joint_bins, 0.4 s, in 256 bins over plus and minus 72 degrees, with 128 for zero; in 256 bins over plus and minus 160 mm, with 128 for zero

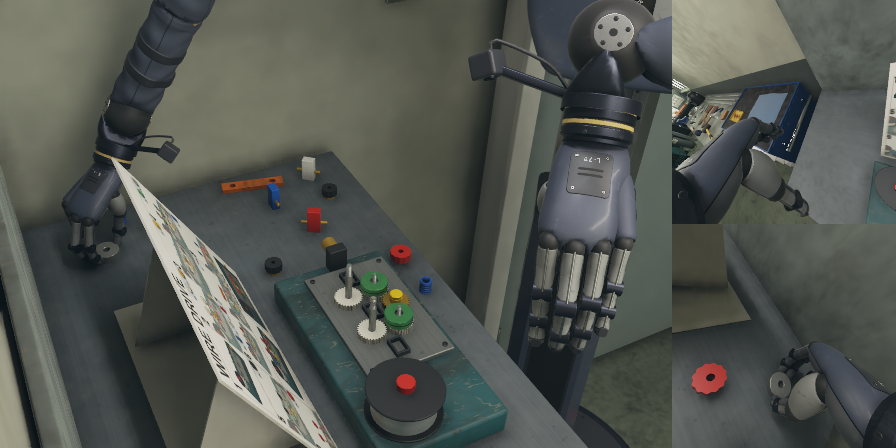R joints 8 79 -94 49 65 35 53, 201 -739 897, 0 0 -100, 94 -33 0, 32, tips 15 24 124, 24 71 126, 6 71 125, -10 40 61, -21 40 55. L joints 94 7 -94 101 -124 89 -85, 503 -78 1239, 0 0 -100, -100 0 0, 96, tips 15 12 123, 21 -106 124, 4 -106 125, -13 -107 122, -28 -104 102. Torso joints 931. Camera 1074 -126 1739, -76 -20 -62, -26 97 0

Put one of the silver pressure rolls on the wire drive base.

128 137 130 141 131 126 122 46 129 130 128 128 127 128 128 127 128 128 128 126 127 128 126 128 128 128 128 128 128 128 255 128 128 128 128 128 128 128 128 128 128 128 128 128 128 128 128
